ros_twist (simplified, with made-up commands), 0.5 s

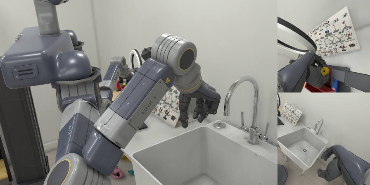R 348 -329 494, -7 16 -98, 91 42 0, 35, tips 15 22 124, 23 71 126, 7 72 126, -10 41 66, -21 39 60. L 413 587 238, -5 3 -100, -73 -69 1, 23, tips 16 -28 124, 24 -66 125, 6 -66 125, -9 -40 60, -21 -39 54. Base. Camera 61 -929 828, 23 91 -36, 96 -27 -8

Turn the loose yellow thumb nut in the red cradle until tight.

right_twist: {linear: {x: 0.000, y: 0.001, z: 0.000}, angular: {x: 0.00, y: 0.00, z: 0.00}}
right_gripper: {position: 0.035}
right_thumb: {thumb_x: 0.000, thumb_y: 0.000, thumb_z: 0.000}
right_index: {index_x: 0.000, index_y: 0.000, index_z: 0.000}
right_middle: {middle_x: 0.000, middle_y: 0.000, middle_z: 0.000}
right_ring: {ring_x: 0.000, ring_y: 0.000, ring_z: 0.000}
right_little: {little_x: 0.000, little_y: 0.000, little_z: 0.000}
left_twist: {linear: {x: 0.000, y: -0.001, z: 0.000}, angular: {x: 0.00, y: 0.00, z: 0.38}}
left_gripper: {position: 0.033}
left_thumb: {thumb_x: -0.001, thumb_y: 0.016, thumb_z: 0.002}
left_index: {index_x: 0.001, index_y: -0.015, index_z: 0.001}
left_middle: {middle_x: 0.000, middle_y: -0.013, middle_z: 0.001}
left_ring: {ring_x: 0.000, ring_y: 0.000, ring_z: 0.003}
left_little: {little_x: -0.002, little_y: 0.001, little_z: 0.003}
cmd_vel: {linear: {x: 0.000, y: 0.000}, angular: {z: 0.000}}
